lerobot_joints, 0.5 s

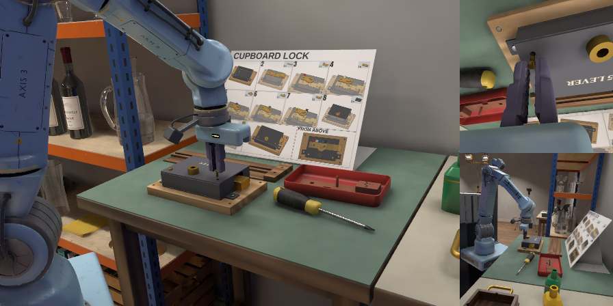R joints 13 8 22 122 -20 60 -34, 424 43 87, 0 0 -100, -47 88 0, 8. Torso joints 385. Base. Camera 124 -684 375, 40 86 -32, 90 -44 -7
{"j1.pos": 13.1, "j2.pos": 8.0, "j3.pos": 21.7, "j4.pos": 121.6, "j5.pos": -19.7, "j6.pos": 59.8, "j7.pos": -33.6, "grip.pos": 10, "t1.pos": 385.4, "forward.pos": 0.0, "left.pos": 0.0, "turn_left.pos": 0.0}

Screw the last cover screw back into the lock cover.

{"j1.pos": 12.8, "j2.pos": 8.8, "j3.pos": 21.6, "j4.pos": 122.5, "j5.pos": -19.5, "j6.pos": 57.8, "j7.pos": -32.5, "grip.pos": 0, "t1.pos": 385.4, "forward.pos": 0.0, "left.pos": 0.0, "turn_left.pos": 0.0}
